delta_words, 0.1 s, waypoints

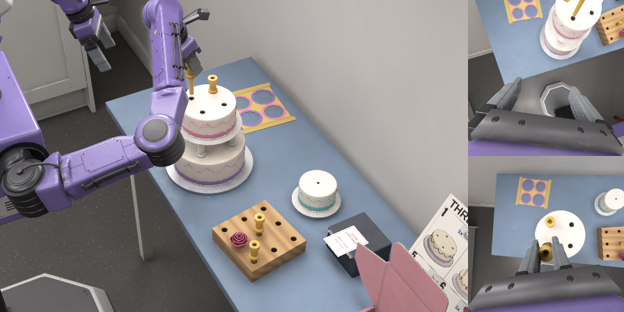R -100 1145 1534, 29 92 26, 67 0 -74, 25. L -325 1141 1580, 36 93 0, 1 -1 -100, 94. Base. Camera 1474, 0 69 72, 100 -1 0

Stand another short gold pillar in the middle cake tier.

R down 6 tipaway 0 close 25 L right 1 away 1 tipaway 0 B500500500
